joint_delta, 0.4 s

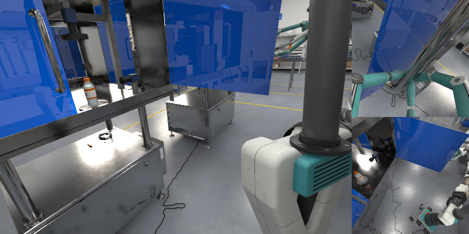R joints 130 87 -70 95 -47 87 -115, 443 -327 717, 53 70 -48, 80 -60 1, 14, tips 0 -19 200, 8 6 197, -8 6 197. Torso joints 235. Base. Camera -137 332 771, 87 -32 -38, -38 -92 -7

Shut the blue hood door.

R512473549659498428674486t500519493i498488497m502487497 B500500500
